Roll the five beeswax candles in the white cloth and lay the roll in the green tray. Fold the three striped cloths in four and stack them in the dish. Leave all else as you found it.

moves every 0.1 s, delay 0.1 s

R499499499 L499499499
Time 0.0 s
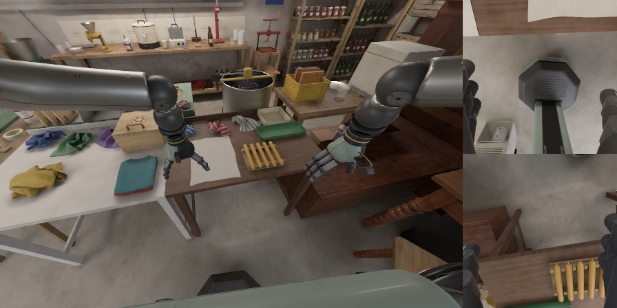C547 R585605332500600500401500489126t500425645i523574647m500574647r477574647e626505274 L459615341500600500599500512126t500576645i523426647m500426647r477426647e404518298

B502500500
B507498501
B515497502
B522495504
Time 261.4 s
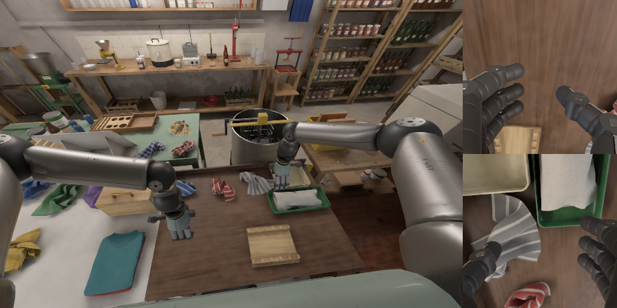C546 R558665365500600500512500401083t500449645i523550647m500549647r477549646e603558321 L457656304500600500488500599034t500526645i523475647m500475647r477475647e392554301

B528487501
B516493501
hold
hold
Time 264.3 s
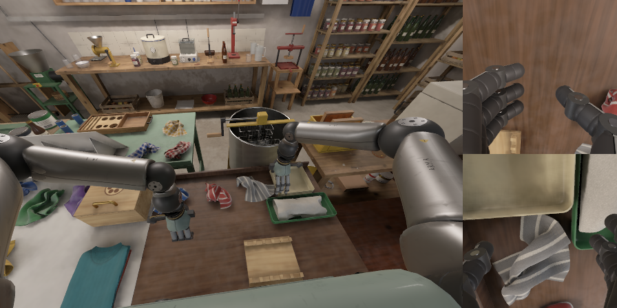C547 R558665364500600500512500401118t500433647i523586640m500568648r477586640e603557317 L457656303500600500488500599034t500526645i523475647m500475647r477475647e391554297

Rt500493499i500513492r500514491
Rt500495499r500508494
Ri500504497r500505496
Ri500504497m500501500 Lt500501500i500499500m500499500r500499500
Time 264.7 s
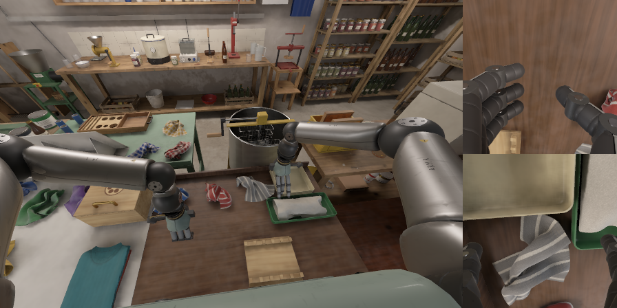C547 R558665364500600500512500401126t500425645i523599632m500573647r477601631e603557317 L457656303500600500488500599034t500526645i523475647m500475647r477475647e391554297

Ri500504497 Lt500509503i500486503m500491502r500486503
Rr500501499 Lt500523505i500466503m500475504r500466503
Lt500537503i500440493m500462502r500440493
Lt500541498i500437482m500463498r500437482
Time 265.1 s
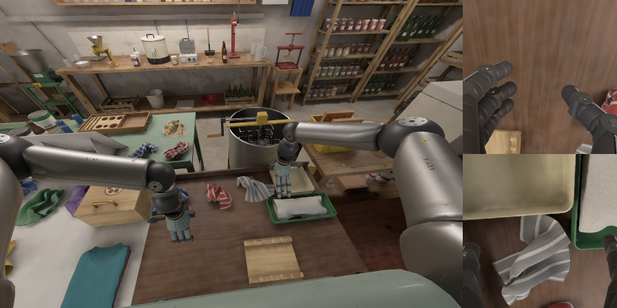C547 R558665364500600500512500401126t500424645i523603629m500574647r477602629e603557317 L457656303500600500488500599071t500543650i523445651m500455651r477445651e391554297

Li500454480m500471496r500454480
hold
Lt500511496i500490492r500490492
Li500496496m500498499r500495496
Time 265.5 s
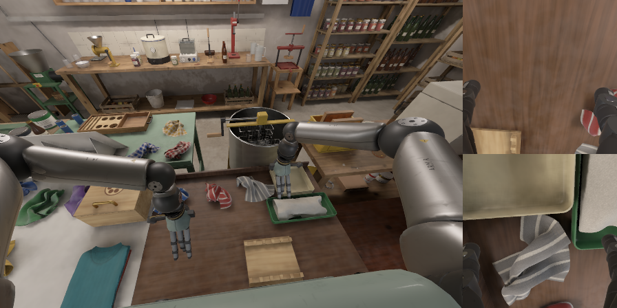C547 R558665364500600500512500401126t500424645i523603629m500574647r477603629e603557317 L457656303500600500488500599126t500572646i523402633m500426647r477400631e391554297

Rt500502500m500498500 Lt500501499i500496496m500502500
R500499499500503500500t500506500m500494500 Lt500496500i500497497m500506500
R499499499500506500500t500509500m500491500 L501500500500501500500t500492500m500509500
R499499499500510500500t500510500m500490500 Lt500490500m500510500
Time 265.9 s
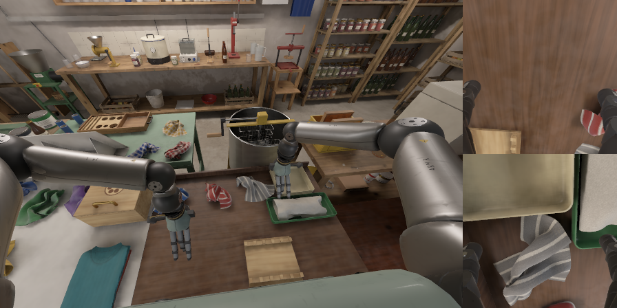C547 R558665364500600500508500400122t500429646i523603629m500568647r477603629e603557317 L457656303500600500488500599121t500571645i523401633m500432647r477397629e391554298

R499500500500513500500t500510499m500489499 L502500500500502500500t500490499m500510499
R499500500501515500500t500508499m500489499 L502500500t500491499m500510499
R498499499501517500500t500507499m500489499 L502500501500502500500t500493499m500510499
R498499499500518500500t500506499m500490500 L502500501500502500500t500494500m500510500
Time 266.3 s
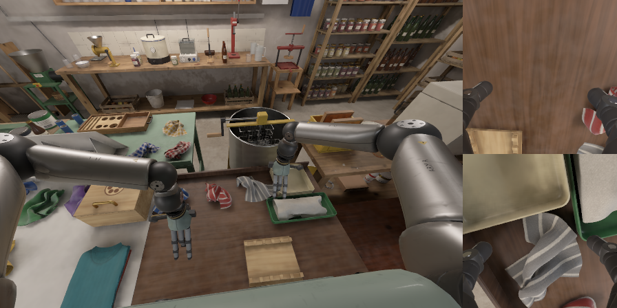C547 R557665364500600500485500401098t500440645i523603629m500555646r477603629e603559317 L458656303500600500491500600098t500560645i523401632m500444646r477397629e392554298

R498500499500518500500t500506500m500489501 L502500501500502500500t500494500m500511500
R498500500500517500500t500507500m500488501 L501500501500502500500t500493500m500512500
R498499500500518500500t500508500m500488500 L501500500501502500500t500492500m500512500
R498499499500518500500t500509500m500488500 L502501500501502500500t500491500m500512500
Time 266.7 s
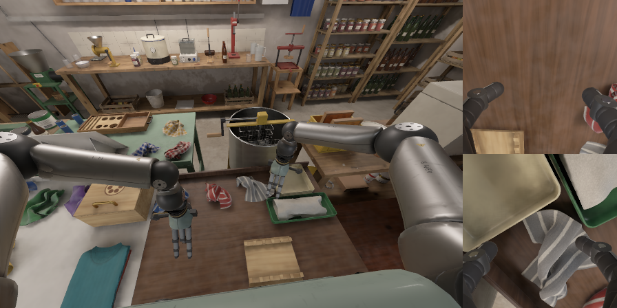C547 R557665365500600500459500409079t500446645i523603629m500542647r477603629e602561317 L459657304500600500494500600079t500554645i523401632m500457646r477397629e393554299

R498500499501518500500t500509500m500489500 L502501500500503500500t500491500m500512500
R498500499501518500500t500509500m500488500 L502500501t500491500m500512500
R498499499500517500500t500509500m500495500 L502500501500502500500t500491500m500510500
R498499499500517500500t500509500m500495500 L502500501500502500500t500491500m500505500
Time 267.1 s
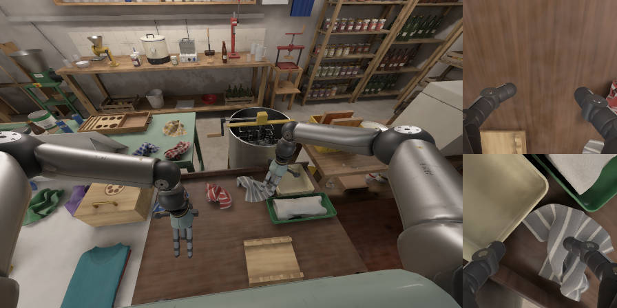C547 R556666365500600500435500424057t500455645i523603629m500530647r477603629e602563316 L460657305500600500497500600057t500545645i523401632m500470647r477397629e394555300

R498499500500518500500t500509500m500497500 L502500500500502500500t500491500m500504500
R498500500500517500500t500510500 L501500500500502500500t500490500m500502500
R498500500501517500500t500511500 L501500501500502500500t500489500
R498500499501518500500t500504499i500499501m500492498r500499501e496502502 L502500501500502500500t500498499m500504499
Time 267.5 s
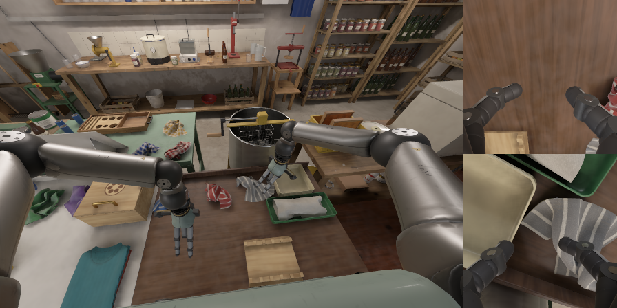C547 R555666365500600500417500444045t500465645i523603629m500527647r477603629e602565316 L461658306500600500501500600043t500535645i523401632m500474646r477397629e395555300

R498499499500518500500t500501500i500500501m500499500r500501500 L502500501501503499500t500495499i500498499m500509498r500503502
R498499500500517500500t500502500 L502500500t500498500i500496497m500499500r500501500
R498500500500517499500t500503500m500499500r500499500 L501501500500502500500t500495500m500497501r500499499
R499500500500518499500t500508498i500497502m500491497r500497503 L502500501500502500500t500500501m500496501r500498498
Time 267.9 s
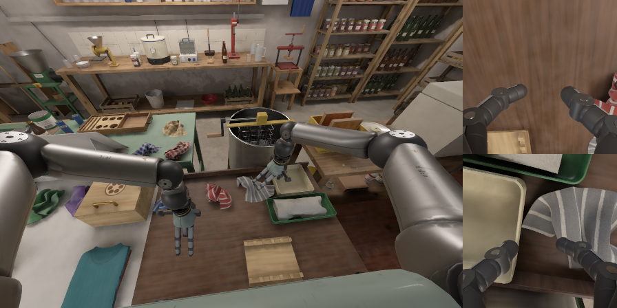C547 R555667366500600500405500468040t500468645i523602630m500525647r477602630e601566317 L462659307500600500504500600037t500531645i523398630m500476646r477399630e396556301

R499501500500518499500t500502500i500501499m500502500r500500499 L502500501500502500500t500497499i500500499m500505499r500500501
R499502500500518499500t500501500r500504497 L502500501500502500500t500499500i500499499m500499500r500499500
R499501500500518498500 L502500501500502500500t500498500i500497498
R499501500500517498500 L501500500500503500500
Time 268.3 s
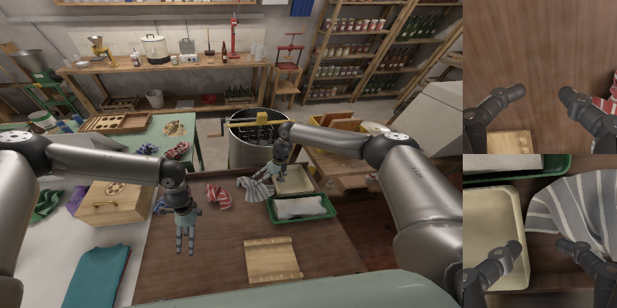C547 R554668366502600499400502496038t500471645i523600631m500526646r477602630e599568317 L463659307500600500507500600035t500529645i523400632m500476646r477397629e397556301

R499501501500517499500r500501499 L501500500i500497498
R499502500500517499500e491503505 L502500501500502500500t500499500
R499502500500518498500e490498506 L502500501500502500500
R499501501500518498500i500502498e489497506 L502500500500502500500
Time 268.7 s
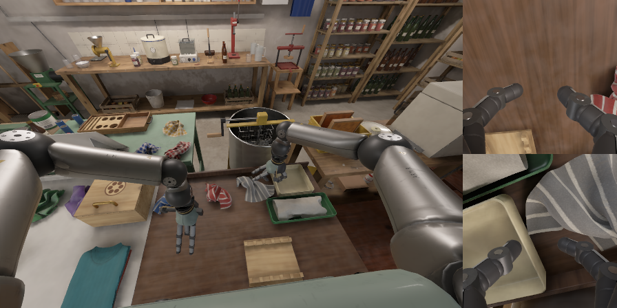C547 R554668367504600498403504523039t500471645i523601631m500527646r477603629e597568318 L463659308500600500511500599036t500528645i523398629m500474646r477398630e398555302

R499501501500518498500 L502500500501502500500
R499501500500517499500 L501500501501502500500
R500502500499517499500e490499505 L501501501500502500500
R500501501499517498500i500503497 L502500501500502500500
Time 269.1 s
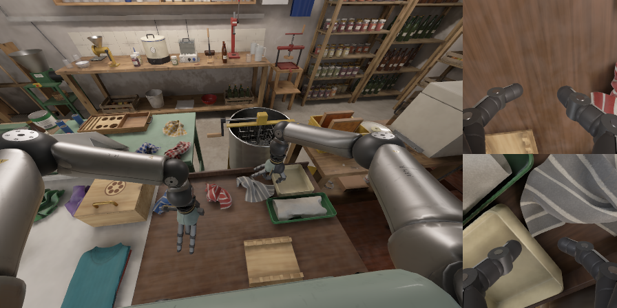C547 R554670367505600495412507548039t500471645i523601631m500527646r477603629e594568320 L464659309500600500514500599036t500528645i523398630m500474646r477398630e399556302

R499501501500518498500e490499504 L502500501500503500500
R499501500500518499500 L502500500
R500501500500518498500 L502500500500502500500
R500503500499517498500e488502504 L502500500500502500500
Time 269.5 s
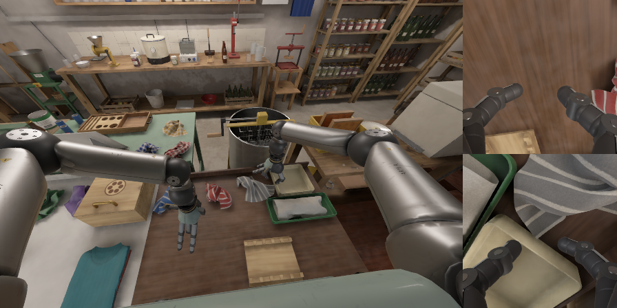C547 R554671368506600493429510570039t500471645i523601631m500527646r477603629e591569321 L465659310500600500517500598036t500528645i523398630m500474646r477398630e400556303

R499504501499517498500e485498506 L502500501500502500500
R500506501498517498500e482499506 L502500501500502500500
R500508500497517498500e479502506 L501500501500502500500
R501508500497515498500e479503506 L501501500500502500500
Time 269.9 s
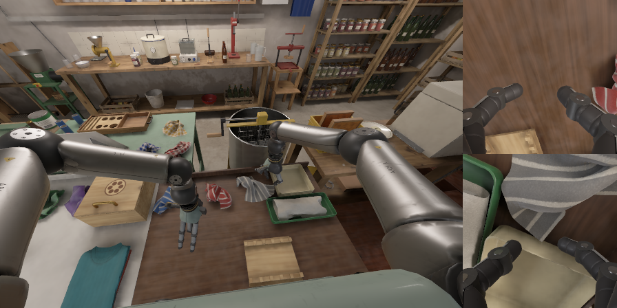C547 R554674369506599487451514586039t500471645i523601631m500527646r477603629e584569323 L466660310500600500521500598036t500528645i523398630m500474646r477398630e401556304

R501507501497512498500e479503504 L502500499500502500500
R500505501498509498500e481504503 L501499500
R500503500499506499500 L500499500501501500500
R501501498499503499500
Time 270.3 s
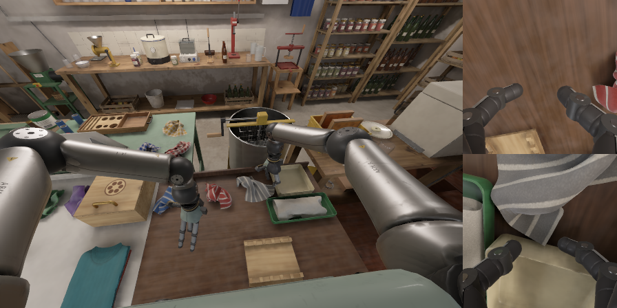C547 R554677369507598482464519591039t500471645i523601631m500527646r477603629e578570324 L467660311500600500523500597036t500528645i523398630m500474646r477398630e402556304

R500500498500501500500
hold
R500499498
hold
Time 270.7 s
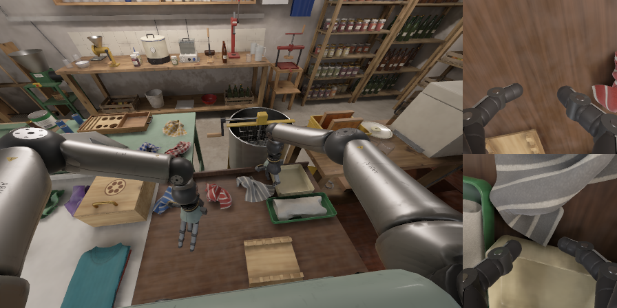C547 R554677369506598482465519592039t500471645i523601631m500527646r477603629e578570324 L467660311500600501523499597036t500528645i523398630m500474646r477398630e402556304

hold
R500500498
R501501498
R501503498500501500500
R502504498501502500500
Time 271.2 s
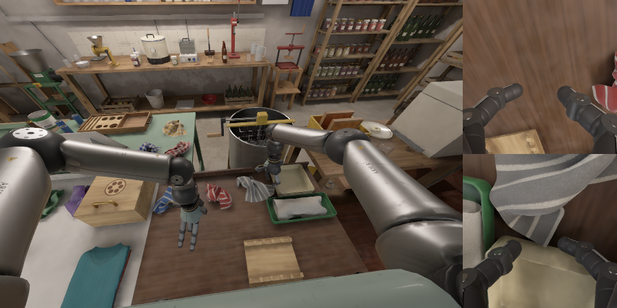C547 R554678369506598482466519592039t500471645i523601631m500527646r477603629e578571324 L467660311500600501523499597036t500528645i523398630m500474646r477398630e402556304

R501504498
R502504498501501500500
R502504498500502500500
R502504498500502500500
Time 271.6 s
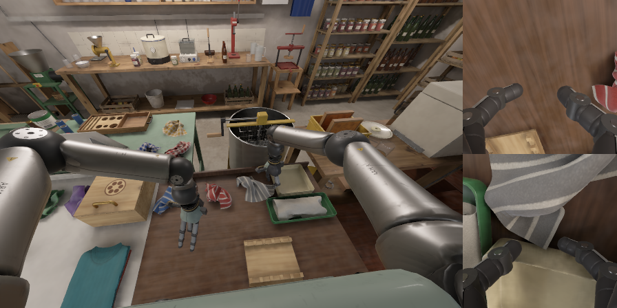C547 R555680369506598483468518593039t500471645i523601631m500527646r477603629e579572324 L467660311500600501523499597036t500528645i523398630m500474646r477398630e402556304

R501504498501501500500
R501504498501501500500
R501504498
R501504498
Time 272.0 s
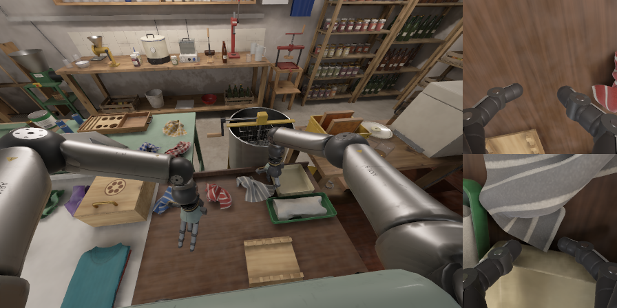C547 R556683369506598483469518594039t500471645i523601631m500527646r477603629e579573323 L467660311500600501523499597036t500528645i523398630m500474646r477398630e402556304

R500504498
R500504498
R500504498
R500504498
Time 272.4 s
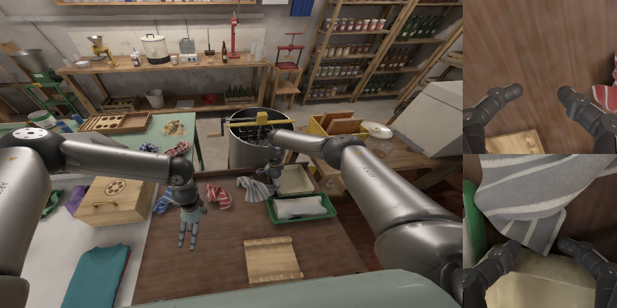C547 R556685369506598483469518594039t500471645i523601631m500527646r477603629e578575323 L467660311500600501523499597036t500528645i523398630m500474646r477398630e402556304

R500503498
R500502498
hold
hold
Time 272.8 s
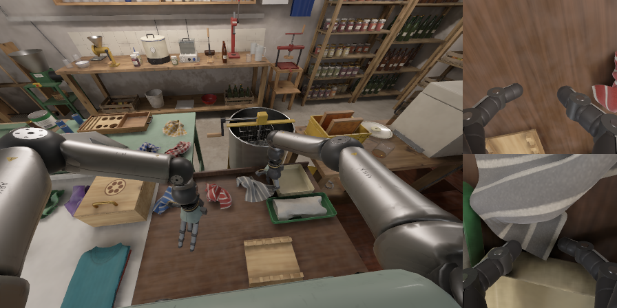C547 R556686368506598483469518594039t500471645i523601631m500527646r477603629e577576323 L467660311500600501523499597036t500528645i523398630m500474646r477398630e402556304

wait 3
R501498499
hold
hold
Ri500502498
Rt500503500m500496500
Rt500504500m500495500
Rt500504500
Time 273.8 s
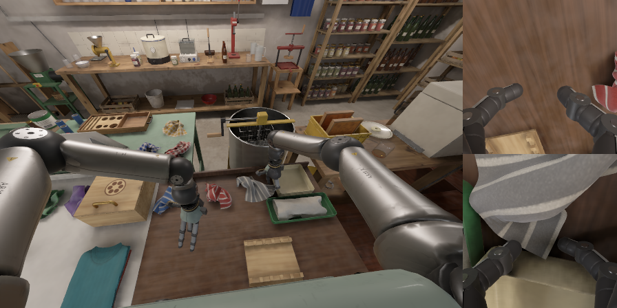C547 R556686369505598483469518594037t500472645i523600631m500526646r477603629e577576323 L467660311500600501523499597036t500528645i523398630m500474646r477398630e402556304

Rt500504500m500495500
Rt500504500m500495500
Rt500504500m500495500
Rt500504500m500495500
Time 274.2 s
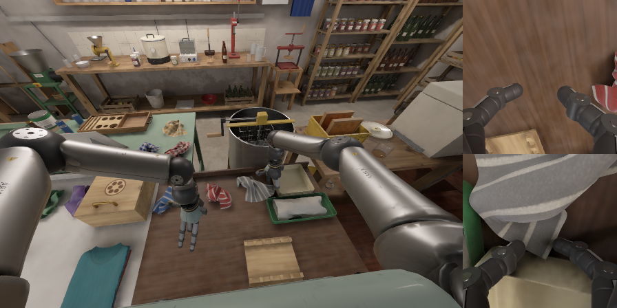C547 R556686369505598483469518594026t500476645i523600631m500520646r477603629e577576323 L467660311500600501523499597036t500528645i523398630m500474646r477398630e402556304

Rt500504500m500495500
Rt500504500m500495500
Rt500504500m500495500
Rt500504500m500495500
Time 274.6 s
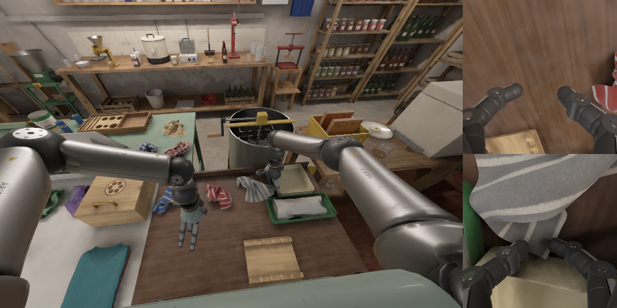C547 R556686369505598483469518594017t500480645i523600631m500514647r477603629e577576323 L467660311500600501523499597036t500528645i523398630m500474646r477398630e402556304

Rt500504500m500495500
Rt500504500m500495500
Rt500504500m500495500
Rt500504500m500495500
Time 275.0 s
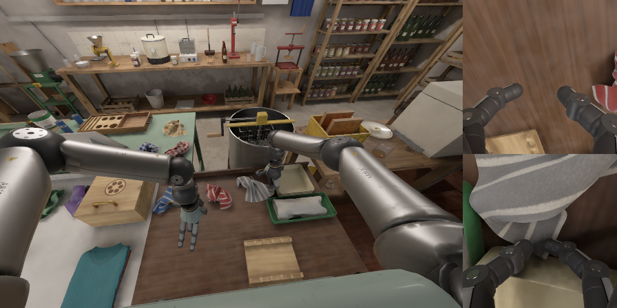C547 R556686369505598483469518594007t500485644i523600631m500509647r477603629e577576323 L467660311500600501523499597036t500528645i523398630m500474646r477398630e402556304

Rt500504500m500496500
Rt500504500m500497500
Rt500504501
Rt500504501
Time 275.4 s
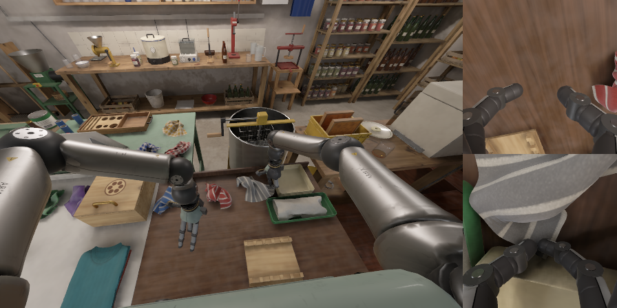C547 R556686369505598483469518594000t500489645i523600631m500505647r477603629e577576323 L467660311500600501523499597036t500528645i523398630m500474646r477398630e402556304

Rt500505500
Rt500502499m500496498
Rt500504498i500501499m500493497r500497503
Ri500499501r500494505
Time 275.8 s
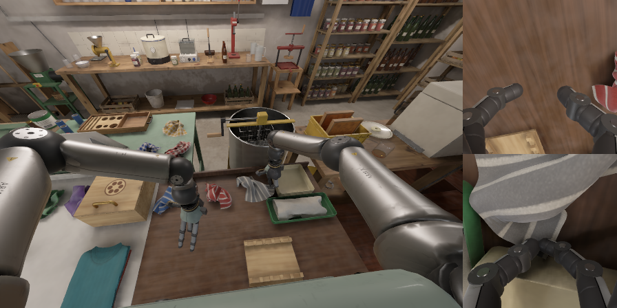C547 R556686369505598483469518594000t500491645i523600632m500505647r477602629e577576323 L467660311500600501523499597036t500528645i523398630m500474646r477398630e402556304

Ri500498502
Ri500498502
R499498498r500496503
R499497498i500498501r500495503
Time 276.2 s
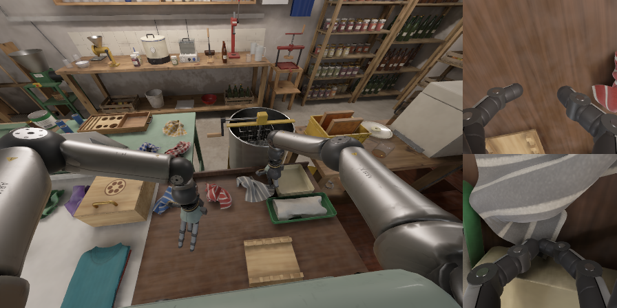C547 R556686368506598483469518594000t500491645i523597634m500505647r477597634e578576323 L467660311500600501523499597036t500528645i523398630m500474646r477398630e402556304

R500496498t500503498i500499501m500495497r500495503
R500496498r500496503
R500496498500501500500m500495498
R499495498m500495498
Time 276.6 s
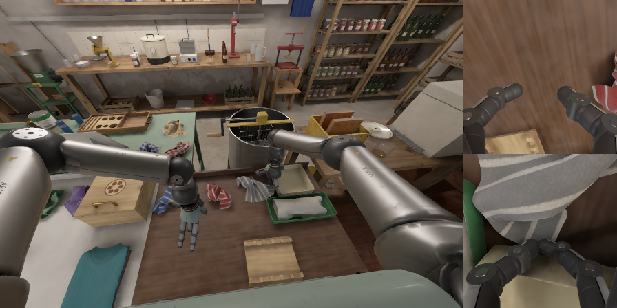C547 R556685368505598483470518594000t500491645i523595635m500505646r477592638e578575323 L467660311500600501523499597036t500528645i523398630m500474646r477398630e402556304

R499494498t500502499
R499494497
R500495497
R500495498
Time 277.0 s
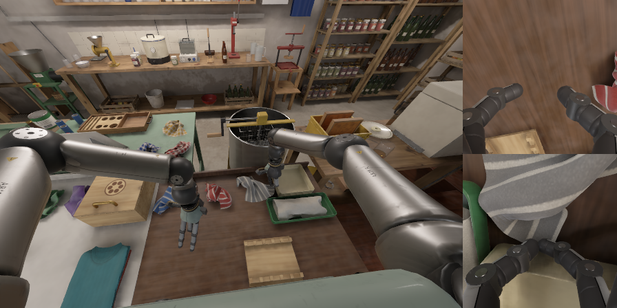C547 R556683368505598483470518594000t500491645i523596635m500505647r477591638e580574323 L467660311500600501523499597036t500528645i523398630m500474646r477398630e402556304

R500495498
Rm500496498
R500498499
hold
hold
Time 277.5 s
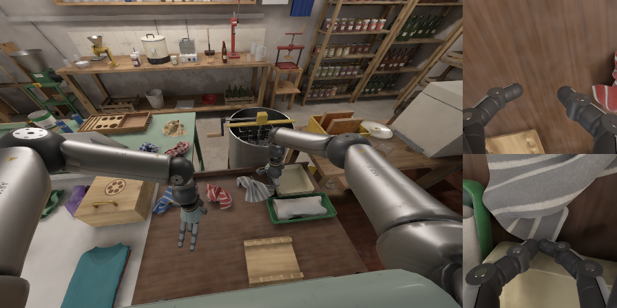C547 R556682368505598483470518594000t500490645i523596635m500505646r477591638e580573323 L467660311500600501523499597036t500528645i523398630m500474646r477398630e402556304

hold
R500498498501500500500t500499499i500501499m500499499r500501499
Rt500491500i500503497m500510500r500506496
R499499498502500501500t500483500i500504497m500520500r500510492
R499499498503500501500t500482501i500508493m500522501r500510492
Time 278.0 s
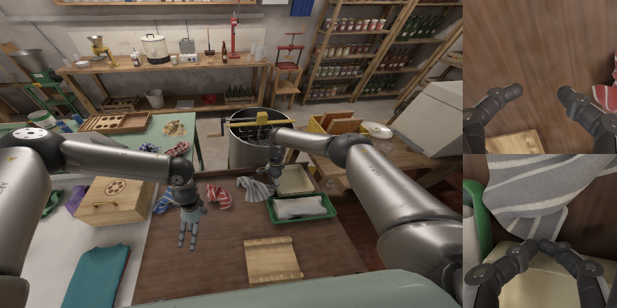C547 R556682368505599484470516594004t500487644i523595635m500508646r477594636e582573323 L467660311500600501523499597036t500528645i523398630m500474646r477398630e402556304

R500498498503500501500m500516500
R499498499503500501500t500493500
R500498499503500501500m500502500
R500499499503500501500r500504496
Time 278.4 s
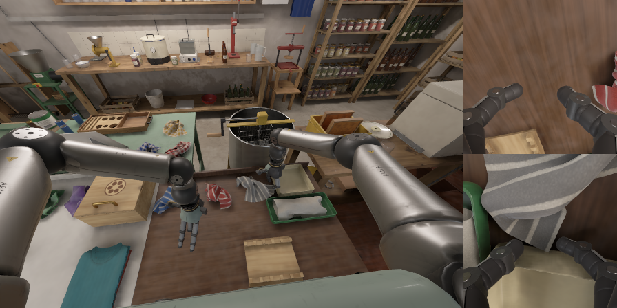C547 R555681368504599489470512595037t500472645i523601631m500527646r477599632e587572321 L466660311500600501523499597036t500528645i523398630m500474646r477398630e402556304

R499499499503500501500m500499500
hold
R500499498502500500500
hold
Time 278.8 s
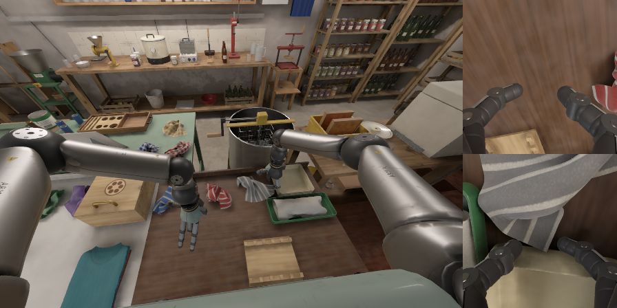C547 R555681368503600493470508595037t500472645i523601630m500526647r477599632e590572321 L466660311500600501523499597036t500528645i523398630m500474646r477398630e402556304

hold
hold
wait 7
R499499499501500501500
R499500499
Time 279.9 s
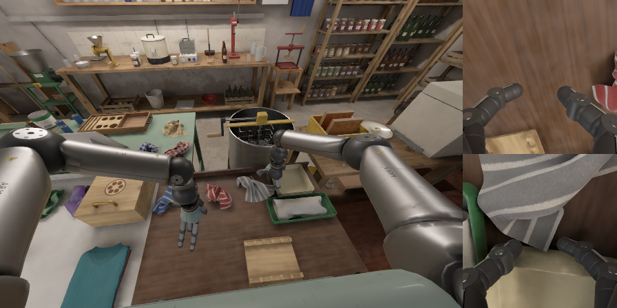C547 R555681368502600494470506595037t500472645i523601630m500526646r477599632e590572320 L467660311500600501523499597036t500528645i523398630m500474646r477398630e402556304

R500502498501500501500
R500504498502499501500
R500505498
R499505498502500501500
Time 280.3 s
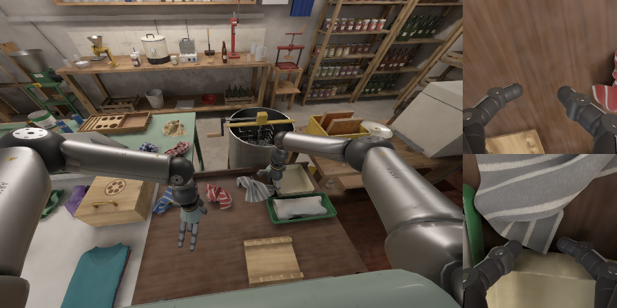C547 R555683368501600496469504595037t500472645i523601630m500526646r477599632e592573319 L466660311500600501523499597036t500528645i523398630m500474646r477398630e402556304

R499505499503500501500
R500505498503500501500
R500504499503500501500
R499504499
